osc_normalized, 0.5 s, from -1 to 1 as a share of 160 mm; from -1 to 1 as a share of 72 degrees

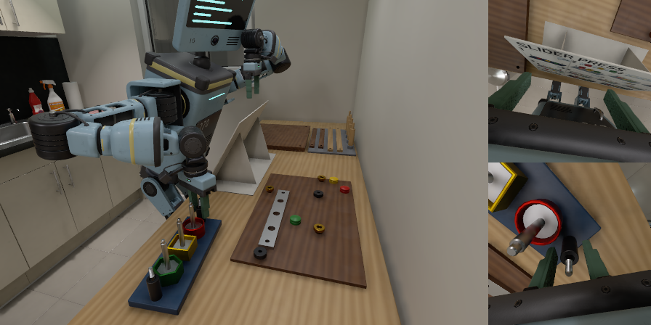R 267 -446 59, 0 0 -100, -89 45 0, 39. L 289 76 312, 0 0 -100, 0 -100 0, 110. Base. Camera 583 -1018 478, -28 88 -39, 96 29 -3

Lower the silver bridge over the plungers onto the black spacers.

[0.043, 0.020, 0.274, 0.002, 0.002, 0.007, 0.30, 0.000, 0.000, 0.000, 0.000, 0.000, 0.000, -1.00, 0.000, 0.000, 0.000]
